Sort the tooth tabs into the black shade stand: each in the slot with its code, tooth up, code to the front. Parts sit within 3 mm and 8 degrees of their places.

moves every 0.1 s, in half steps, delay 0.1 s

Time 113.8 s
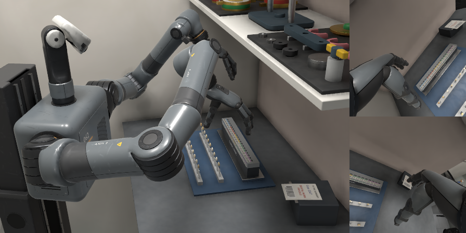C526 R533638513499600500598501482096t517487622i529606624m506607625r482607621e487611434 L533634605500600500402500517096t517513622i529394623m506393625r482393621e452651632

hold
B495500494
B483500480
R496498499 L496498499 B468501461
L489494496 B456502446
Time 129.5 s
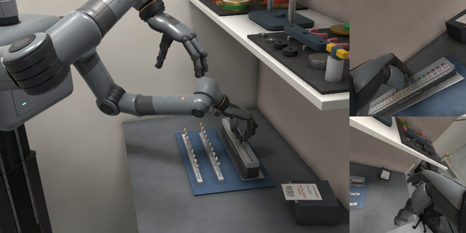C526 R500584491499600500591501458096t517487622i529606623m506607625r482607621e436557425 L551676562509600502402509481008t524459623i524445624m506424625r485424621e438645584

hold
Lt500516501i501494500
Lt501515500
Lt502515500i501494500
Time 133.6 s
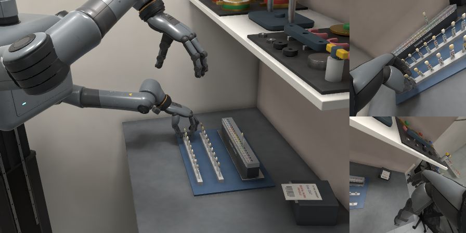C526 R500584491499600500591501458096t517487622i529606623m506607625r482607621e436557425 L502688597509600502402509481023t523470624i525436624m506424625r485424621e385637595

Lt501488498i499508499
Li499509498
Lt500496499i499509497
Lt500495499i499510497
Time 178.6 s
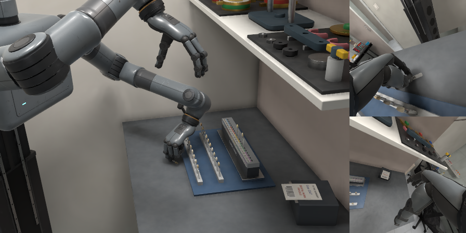C526 R500584491499600500591501458096t517487622i529606623m506607625r482607621e436557425 L491697568494600501571503570000t524451619i524443624m506460565r487463560e438625616

Lt500503503
Lt500502503
hold
hold
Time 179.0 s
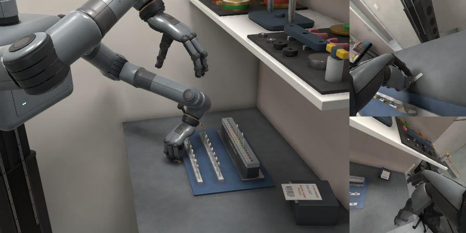C526 R500584491499600500591501458096t517487622i529606623m506607625r482607621e436557425 L491697568494600501571503570000t524456621i524445624m506460565r487463560e438625616

hold
L500500502
L500496502500492500500
L500490500500482498500
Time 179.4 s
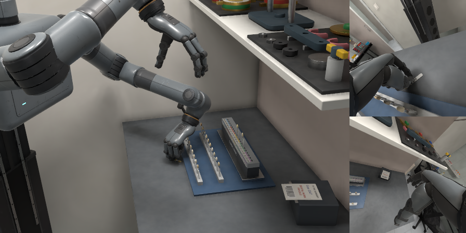C526 R500584491499600500591501458096t517487622i529606623m506607625r482607621e436557425 L491697568494600502571503571000t524457622i524445624m506460565r487463560e438625616

L498482500499474496500t500499500
L496476503499472496500
L495474507499470496500
L493478514499470494500
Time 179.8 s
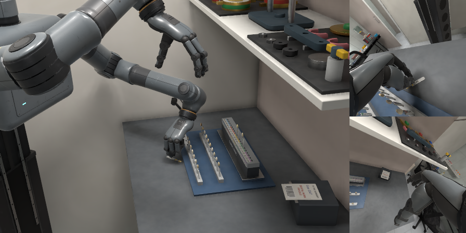C526 R500584491499600500591501458096t517487622i529606623m506607625r482607621e436557425 L491693569497600500556502583000t523459623i524446623m506460565r487463560e433624619

L493486514499474496500
L494494511500480498500
L497498505500488498500
L500500500
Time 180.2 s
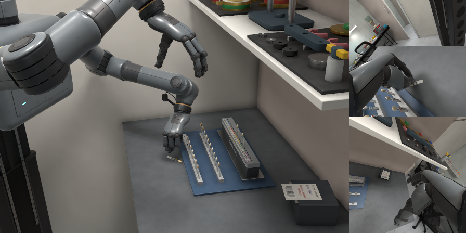C526 R500584491499600500591501458096t517487622i529606623m506607625r482607621e436557425 L490690571499600500540501592000t523459623i524446623m506460565r487463560e424622622

hold
hold
Li499507497
Lt500504501i500499500m500500501
Lt498519503i502482504m500499503r500499501
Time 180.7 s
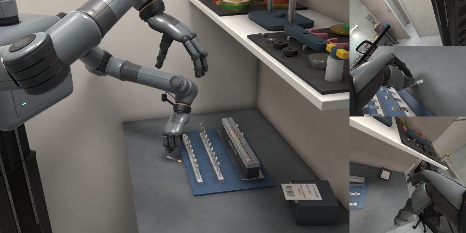C526 R500584491499600500591501458096t517487622i529606623m506607625r482607621e436557425 L490690571500600500540500592000t523459623i524446623m506460565r487463560e423622622

Lt495539503i503463504m500499505r500499503
Lt495541500i504457500m500497508r500499504
Lt496535495i503472497m500497507r500499505
Li502483496r500498504
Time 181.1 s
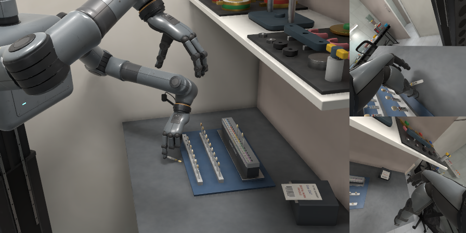C526 R500584491499600500591501458096t517487622i529606623m506607625r482607621e436557425 L490690571500600500540500592051t518499626i528406627m506458572r487462563e423622622

Lm500499502
hold
Lt500501500
hold
Lt500497501i500502501
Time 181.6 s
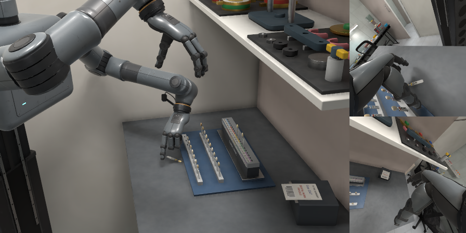C526 R500584491499600500591501458096t517487622i529606623m506607625r482607621e436557425 L490690571500600500540500592071t517513622i529395624m506456575r487460566e423622622

L500500500500498500500t500488502i499510501
L500502502500496500500i499516501
L500504502500496500500t500489500i499513498
L500506500t500490495i499511491
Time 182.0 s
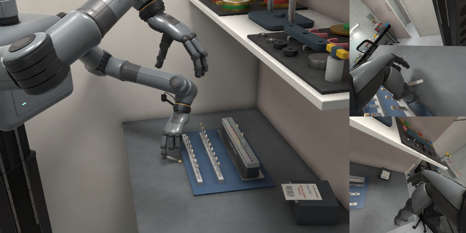C526 R500584491499600500591501458096t517487622i529606623m506607625r482607621e436557425 L490690571500600500538500592056t517503624i528406625m506456575r487460566e423622622

L500510498t500488489i499512485
L500512500t500488485i499511487
L500514500t500490489i499510493
L500514500t500490494i499510498
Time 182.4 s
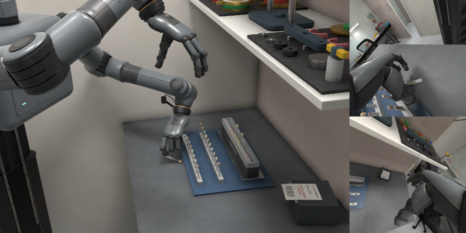C526 R500584491499600500591501458096t517487622i529606623m506607625r482607621e436557425 L490693572500600500537501593030t517486611i527424610m506456575r487460566e423623622

L500516500t500490498i500505500
L500516500t500490499i500505500
L500514500t500498500i500501500
L500512500t500500499i499506498m500500499r500500499
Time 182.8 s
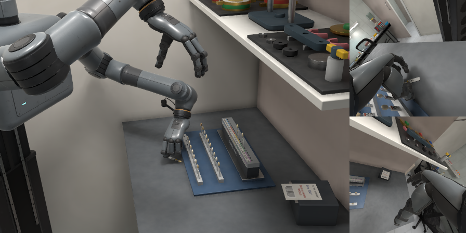C526 R500584491499600500591501458096t517487622i529606623m506607625r482607621e436557425 L490696572500600500538500593014t517475607i526432609m506456575r487460566e424624621

L498512498t500503500i500503500m500500501r500500501
L498510498t500498500m500500501r500500501
Lt500496501
Lt500497499i500503499m500500499r500500499
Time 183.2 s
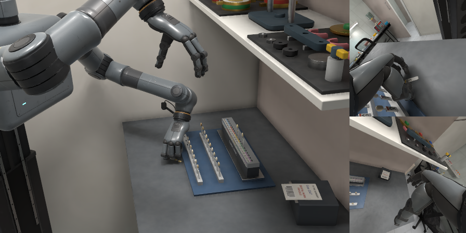C526 R500584491499600500591501458096t517487622i529606623m506607625r482607621e436557425 L490699571500600500538501593013t517476607i526435609m506456575r487460567e424625620

Lt501492497i499509496m500500497r500500497
Lt500499499i500501499m500500499r500500499
Lt500501501i501496502m500500501r500500501
L500500500
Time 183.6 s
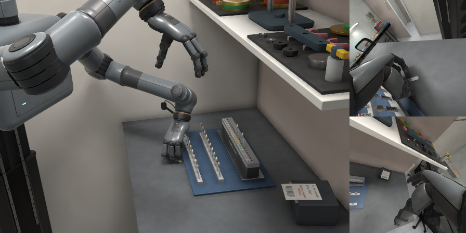C526 R500584491499600500591501458096t517487622i529606623m506607625r482607621e436557425 L490699571500600500538500593006t518470606i525440607m506456574r487460565e424625620

hold
hold
L500500500500498500500
L500504502500490500500
L500508502500484500500
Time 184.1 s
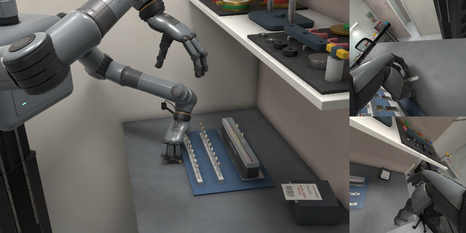C526 R500584491499600500591501458096t517487622i529606623m506607625r482607621e436557425 L490699571500600500537500593010t518472607i526435609m506456575r487460567e424625620

L500508500502488500500
L498506500
L498506500
L500506500
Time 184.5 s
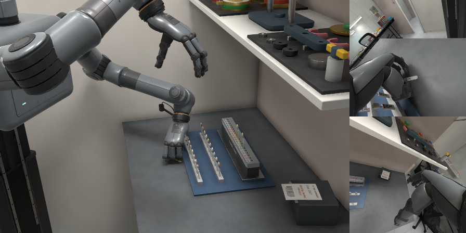C526 R500584491499600500591501458096t517487622i529606623m506607625r482607621e436557425 L490700572500600500529500596010t518472607i526435609m506456575r487460567e422626620

L500504500
L500504500
L500504500
L500504500
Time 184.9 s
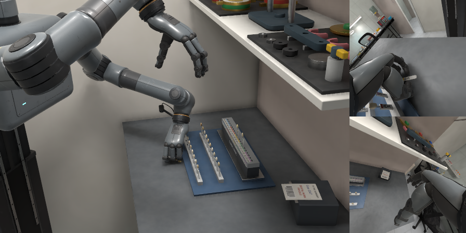C526 R500584491499600500591501458096t517487622i529606623m506607625r482607621e436557425 L490701572500600500530500596010t518472607i526435609m506456575r487460567e422626619

L500506500
L500500500
hold
hold
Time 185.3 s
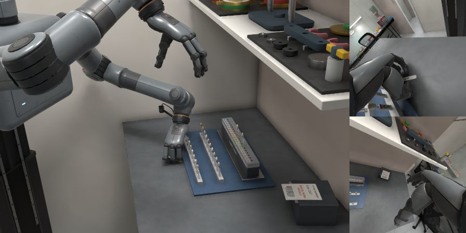C526 R500584491499600500591501458096t517487622i529606623m506607625r482607621e436557425 L490702572500600500530500596010t518472607i526436609m506456575r487460567e422626619

hold
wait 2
Lt500498500i500502500
Lt500495500i500505500
hold
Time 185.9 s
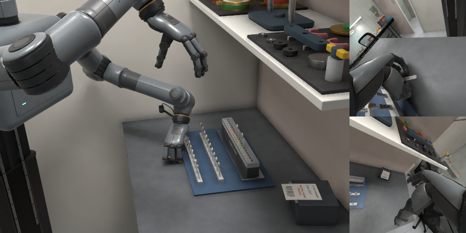C526 R500584491499600500591501458096t517487622i529606623m506607625r482607621e436557425 L490702572500600500530500596008t518471607i525436609m506456575r487460567e422626619

Li500505500
Li500505500
Lt500499500i500505500
Lt500498500i500505500
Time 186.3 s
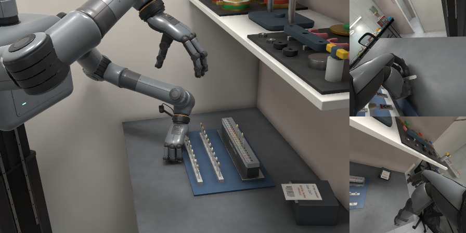C526 R500584491499600500591501458096t517487622i529606623m506607625r482607621e436557425 L490702572500600500530500596001t518467607i525443609m506456575r487460567e422626619

Lt500496500i500505500
Li500505500
Lt500499499i500501499
Lt500497498i500503497m500500497r500500498
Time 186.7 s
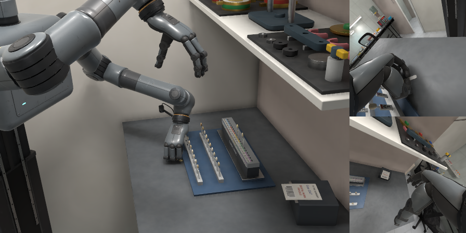C526 R500584491499600500591501458096t517487622i529606623m506607625r482607621e436557425 L490701572500600500530500596000t518466608i525446610m506456575r487460567e422626619

Lr500500497
L500502500t501495498i500505497m500500497r500500497
Li500505498m500500497r500500497
Lm500500497r500500497
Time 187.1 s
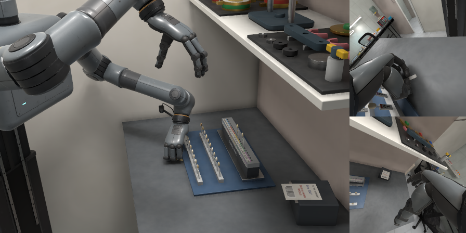C526 R500584491499600500591501458096t517487622i529606623m506607625r482607621e436557425 L490702572500600500530500596000t517466607i525446609m506456572r487460564e422626619

Lm500500497r500500497
hold
Lm500500497r500499498
hold
hold
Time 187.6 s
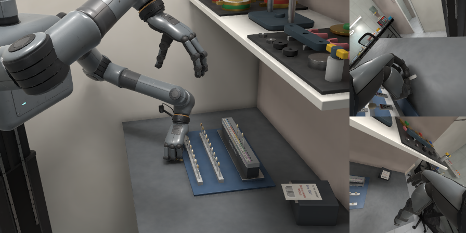C526 R500584491499600500591501458096t517487622i529606623m506607625r482607621e436557425 L490702572500600500530500596000t517466608i525446609m506456568r487459560e422626619

L500498500m500499499r500499499
L500494500
L500492500
L498490500
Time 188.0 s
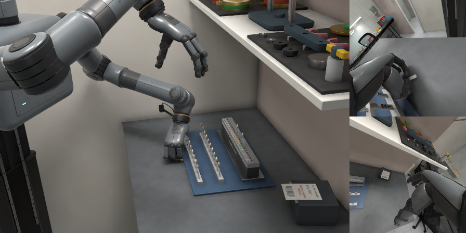C526 R500584491499600500591501458096t517487622i529606623m506607625r482607621e436557425 L490701572500600500530500596000t517466608i525446609m506455566r487458558e422626620

hold
L500496498
hold
hold
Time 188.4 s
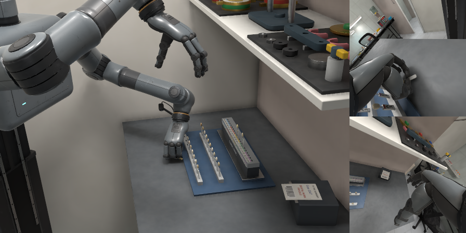C526 R500584491499600500591501458096t517487622i529606623m506607625r482607621e436557425 L490700572500600500529500596000t517466608i525446609m506455566r487458558e421625620

hold
L498500500500506500500
L496500499500514500500
L493500495500518500500
L491500494500518500500
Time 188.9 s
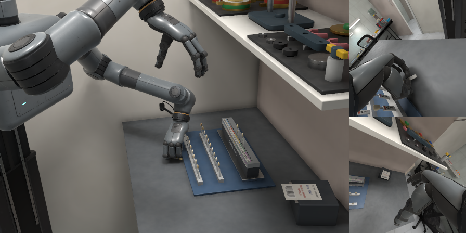C526 R500584491499600500591501458096t517487622i529606623m506607625r482607621e436557425 L490700572500600500534500594000t517466608i525446609m506455566r487458558e423625620

L489498494500520500500
L484498493500522500500
L484500493500524500500
L486500493500524500500
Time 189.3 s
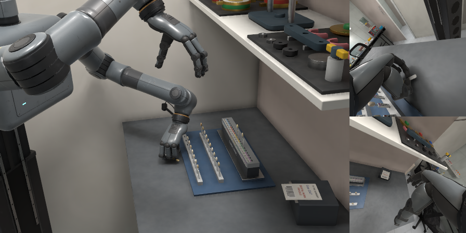C526 R500584491499600500591501458096t517487622i529606623m506607625r482607621e436557425 L487699570500600500548500588000t517466608i525446609m506455566r487458558e425625620

L486500493500526500500
L486500493500528500500
L484500493500528500500
L486500493500528500500
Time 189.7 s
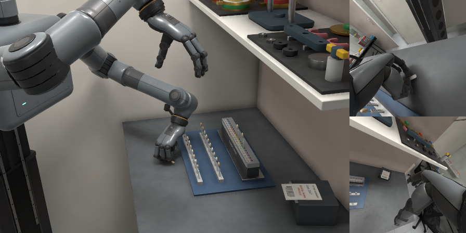C526 R500584491499600500591501458096t517487622i529606623m506607625r482607621e436557425 L484700569500600500565500576000t517466608i525446609m506455566r487458558e428624620

L486498491500530500500
L484498491500532500500
L484500493500532500500
L486500493500532502500
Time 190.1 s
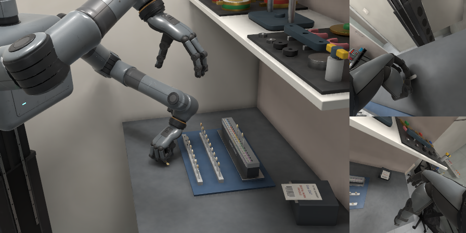C526 R500584491499600500591501458096t517487622i529606623m506607625r482607621e436557425 L481699567501600500580500560000t517466608i525446609m506455566r487458558e431623620

L486500493500532502500
L486500493500532500500
L484500493500534500500
L486498491500534500500
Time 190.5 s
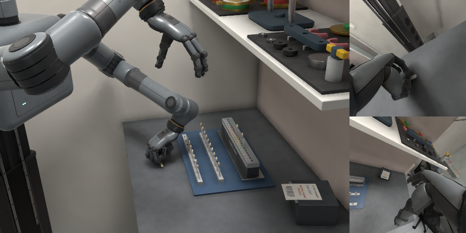C526 R500584491499600500591501458096t517487622i529606623m506607625r482607621e436557425 L478700565500600500593500538000t517466608i525446609m506455566r487458558e435623619

L486498493502534500500
L486500493500534500500
L484500493500534500500
L486500493500534500500
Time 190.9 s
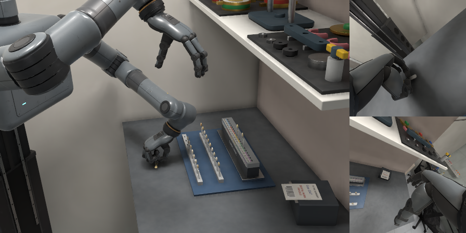C526 R500584491499600500591501458096t517487622i529606623m506607625r482607621e436557425 L474699564500600500599500513000t517466608i525446609m506455566r487458558e439622618

L486500493500534500500
L484498491500536500500e520492496
L484498491500536500500e526484499
L486500493500534500500e524488497
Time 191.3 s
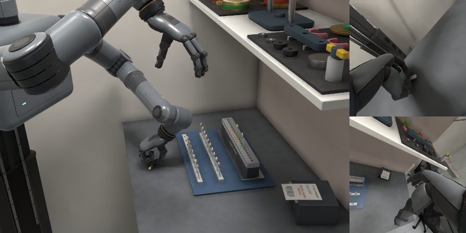C526 R500584491499600500591501458096t517487622i529606623m506607625r482607621e436557425 L471699562500600500599500486000t517466608i525446609m506455566r487458558e442622617

L486500493500534500500e518494496
L484500491500534500500e522492496
L486500493500532500500e526486497
L486500493500532500500e524488495
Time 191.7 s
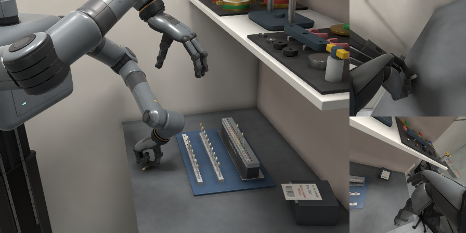C526 R500584491499600500591501458096t517487622i529606623m506607625r482607621e436557425 L468699560500600500592500460000t517466608i525446609m506455566r487458558e447619616

L486498493500532500500e523488493
L484498493500530500500e523488493
L484500493500530500500e519492492
L484500493500530500500e521492492
